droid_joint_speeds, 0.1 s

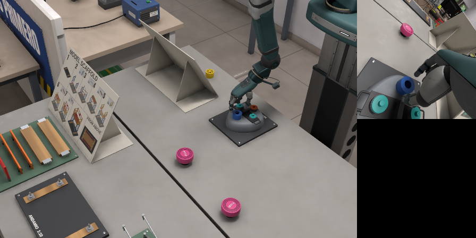R joints 17 75 123 -57 -3, 432 -99 105, 2 -4 -100, 97 -26 3, 31, tips 15 14 125, 15 78 126, 6 43 74. Torso joints 923. Base. Camera 1435 915 1269, -43 -62 -66, -82 57 0

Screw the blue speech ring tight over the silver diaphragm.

[-0.01, -0.07, -0.06, 0.28, 0.26, 0.68, 0.000, 0.000, 0.000, 0.000, 0.000, 0.000, 0.000, 0.000, 0.000, 0.000, 0.000, 0.000, 0.00]
